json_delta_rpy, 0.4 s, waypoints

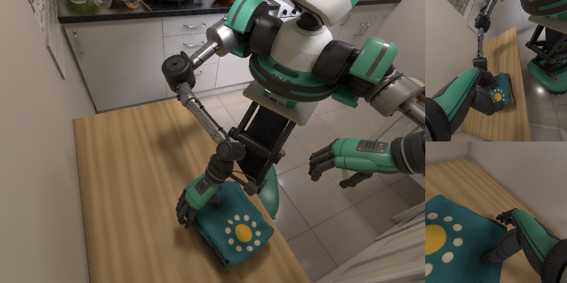R 563 25 858, 0 13 -99, 94 -34 -4, 96, tips 15 -8 123, 21 103 125, 4 104 125, -13 104 122, -28 102 103. L 417 243 1111, 1 5 -100, 7 100 6, 36, tips 15 -21 124, 21 -72 125, 4 -72 126, -12 -73 121, -27 -75 110. Base. Camera 788 138 1485, -57 -30 -76, -57 81 11

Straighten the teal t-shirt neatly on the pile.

{"right": {"position": {"x": -4.0, "y": 1.9, "z": -1.1}, "rotation": {"roll": 0.0, "pitch": -0.1, "yaw": 0.0}, "grip": 0.91, "thumb": {"thumb_x": -0.2, "thumb_y": 5.6, "thumb_z": 1.4}, "index": {"index_x": 0.0, "index_y": -3.1, "index_z": 0.3}, "middle": {"middle_x": 0.0, "middle_y": -4.5, "middle_z": 0.0}, "ring": {"ring_x": 0.0, "ring_y": -5.8, "ring_z": 0.0}, "little": {"little_x": 0.0, "little_y": -0.3, "little_z": 0.1}}, "left": {"position": {"x": 0.1, "y": 0.1, "z": -0.7}, "thumb": {"thumb_x": 0.3, "thumb_y": -0.5, "thumb_z": 0.0}, "index": {"index_x": 0.0, "index_y": -0.1, "index_z": 0.0}, "middle": {"middle_x": 0.0, "middle_y": -0.1, "middle_z": 0.0}, "ring": {"ring_x": 0.1, "ring_y": 0.9, "ring_z": -0.1}, "little": {"little_x": 0.1, "little_y": 0.6, "little_z": 0.0}}, "base": {"forward": -0.1, "left": -0.1, "turn_left": 0.0}}
